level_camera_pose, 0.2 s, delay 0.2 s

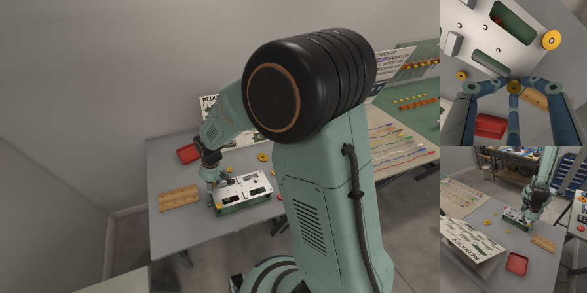R -32 627 339, 0 100 -1, -93 0 -37, 29, tips 0 -23 146, 20 11 146, -19 11 146. Base. Camera 715, 0 76 65, 100 0 0
R492657335500600499407500463029t500500500i500500500m500500500 B500500500

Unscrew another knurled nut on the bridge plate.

R492657335501600499417501555030t500499500
